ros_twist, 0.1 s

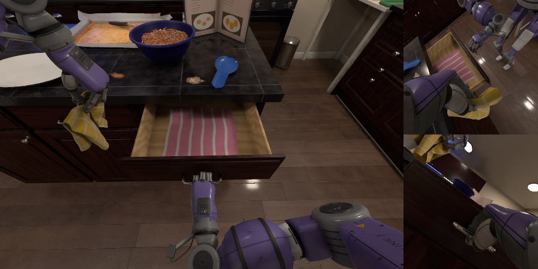R 371 9 803, 71 1 -71, 71 2 71, 0, tips 16 42 123, 21 53 123, 4 52 124, -12 56 120. L 470 288 1042, -1 50 -87, -1 87 50, 0, tips 15 -39 125, 22 -52 126, 2 -49 125, -12 -47 122. Base. Head 0 52. Camera 159 0 1317, 62 0 -78, 0 -100 0

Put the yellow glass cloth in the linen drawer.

right_twist: {linear: {x: -0.065, y: -0.001, z: 0.004}, angular: {x: 0.00, y: 0.14, z: 0.00}}
right_gripper: {position: 0.000}
right_thumb: {thumb_x: 0.000, thumb_y: 0.000, thumb_z: 0.000}
right_index: {index_x: 0.000, index_y: 0.000, index_z: 0.000}
right_middle: {middle_x: 0.000, middle_y: 0.000, middle_z: 0.000}
right_ring: {ring_x: 0.000, ring_y: 0.000, ring_z: 0.000}
left_twist: {linear: {x: 0.000, y: 0.000, z: 0.000}, angular: {x: 0.00, y: 0.00, z: 0.00}}
left_gripper: {position: 0.000}
left_thumb: {thumb_x: 0.000, thumb_y: 0.000, thumb_z: 0.000}
left_index: {index_x: 0.000, index_y: 0.000, index_z: 0.000}
left_middle: {middle_x: 0.000, middle_y: 0.000, middle_z: 0.000}
left_ring: {ring_x: 0.000, ring_y: 0.000, ring_z: 0.000}
cmd_vel: {linear: {x: 0.000, y: 0.000}, angular: {z: 0.00}}
head: {pan: 0.00, tilt: 0.00}
